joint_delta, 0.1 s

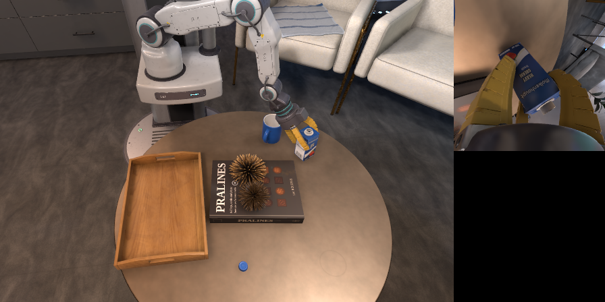R joints -61 65 104 -29 43, 334 492 514, 31 56 -77, -39 81 43, 67. Torso joints 245. Camera 998 127 1258, -66 7 -75, 12 99 -1

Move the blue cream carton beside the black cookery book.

R500516490495500527
